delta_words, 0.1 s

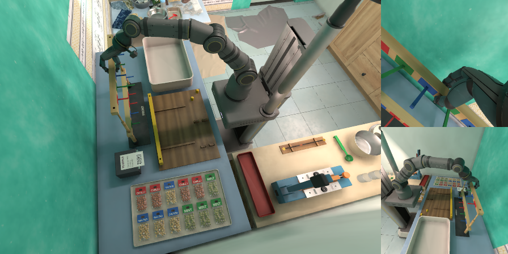R -321 633 580, -12 99 -12, -96 -15 -23, 21, tips 13 23 104, 18 56 105, 4 56 105. Base. Camera 1001, 3 90 44, 100 -3 0

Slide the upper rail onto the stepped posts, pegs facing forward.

R down 5 near 1 tipaway 2 close 15t501521492i499486496m500493498 B500500500
